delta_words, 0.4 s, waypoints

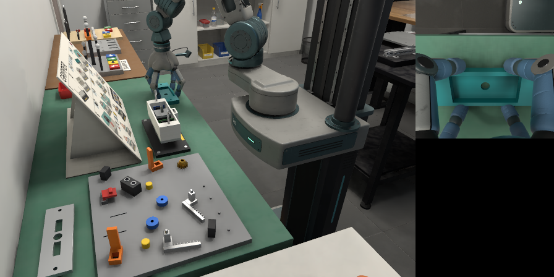R -166 491 1144, 0 100 0, -42 0 -91, 81, tips 0 -49 157, 50 0 157, 0 51 157, -50 0 157. Base. Camera 1359, 0 53 85, 100 1 0

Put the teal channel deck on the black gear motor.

R up 24 near 3 close 15t500519495i472500492m500471492r529500492 B500500500
